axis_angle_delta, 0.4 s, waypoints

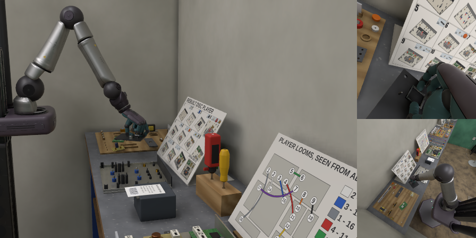R 500 -110 915, -6 6 -100, 93 -35 -8, 13, tips 17 27 107, 18 65 107, 6 45 63, -10 42 56, -22 42 51. Base. Camera 225 -1802 1368, 26 94 -21, 96 -26 1

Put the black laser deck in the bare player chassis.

position: -3.8 -15.9 -0.5; rotation: 0.03 -0.03 1.00 17.4; gripper: 0.0; thumb: 0.1 1.1 -0.5; index: 0.2 -1.1 -0.5; middle: 0.0 0.0 0.0; ring: 0.0 -0.1 0.0; little: 0.0 0.0 0.0
base: 0.0 0.0 0.0
